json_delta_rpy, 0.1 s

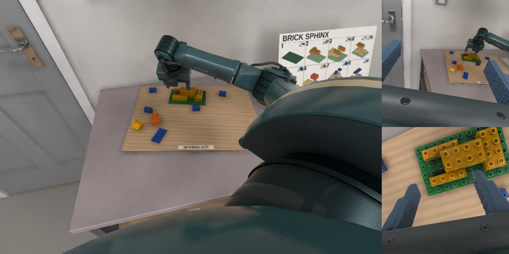R 556 -433 95, 29 -38 -88, -80 -60 -1, 70. L 310 242 435, 65 -76 -7, -76 -65 -5, 110. Base. Head -44 47. Camera 87 -55 493, 50 -47 -73, -69 -72 0

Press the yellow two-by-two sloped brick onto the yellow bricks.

{"right": {"position": {"x": -0.4, "y": 23.7, "z": -0.8}, "rotation": {"roll": 1.0, "pitch": 0.8, "yaw": -2.5}, "grip": 0.47}}
